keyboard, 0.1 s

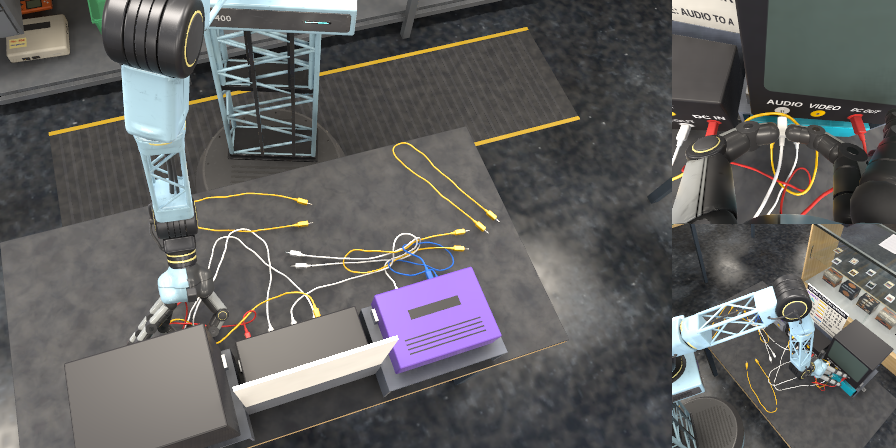R -236 1247 272, 11 62 -77, -95 -16 -26, 6, tips 0 -18 158, 30 126 155, 0 12 160, -30 126 155. Base. Camera 1374, 5 91 41, 100 -6 0

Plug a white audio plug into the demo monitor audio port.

> f1 s2 x6
